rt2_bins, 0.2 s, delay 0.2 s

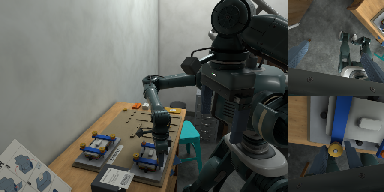R 379 -7 74, 0 -1 -100, -10 -99 1, 35. L 331 301 435, 0 0 -100, 0 -100 0, 110. Base. Camera 549 628 649, -16 -91 -39, -98 18 -3

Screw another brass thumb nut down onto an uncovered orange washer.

0 128 128 128 128 128 184 210 128 128 128 128 128 128 0 128 128 128
